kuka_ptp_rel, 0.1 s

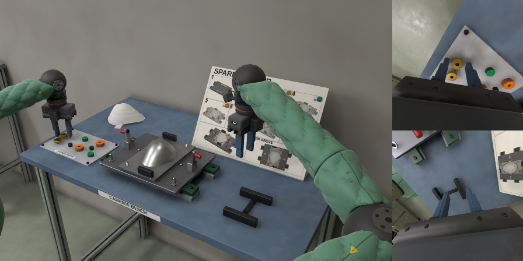R joints 100 26 -83 84 -83 102 -22, 856 -39 153, 0 0 -100, 99 -14 0, 39. L joints 83 73 -74 86 -93 99 39, 762 680 26, 0 0 -100, 44 -90 0, 39. Torso joints 473. Base. Camera 12 -466 726, 72 51 -48, 57 -82 -1

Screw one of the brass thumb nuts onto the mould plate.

; hold
